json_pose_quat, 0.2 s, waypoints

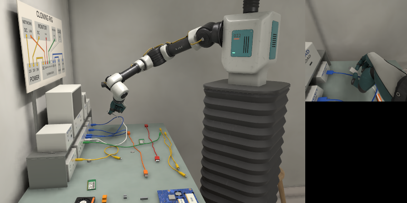R 198 -690 104, 17 -47 -87, -92 -40 3, 2, tips 17 33 108, 19 55 107, 6 45 62, -10 43 56, -22 42 51. Base. Camera 1101 370 470, -75 -62 -21, -64 77 0
{"arm": {"position": [0.198, -0.690, 0.104], "rotation": [0.153, 0.809, -0.528, 0.207], "gripper": 0.002, "thumb": [0.017, 0.033, 0.108], "index": [0.019, 0.055, 0.107], "middle": [0.006, 0.045, 0.062], "ring": [-0.010, 0.043, 0.056], "little": [-0.022, 0.042, 0.051]}, "base": [0.000, 0.000, 0.000]}

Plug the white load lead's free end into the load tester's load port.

{"arm": {"position": [0.222, -0.719, 0.117], "rotation": [0.140, 0.839, -0.478, 0.220], "gripper": 0.000, "thumb": [0.018, 0.044, 0.101], "index": [0.020, 0.048, 0.104], "ring": [-0.010, 0.044, 0.056], "little": [-0.021, 0.040, 0.052]}, "base": [0.000, 0.000, -0.001]}
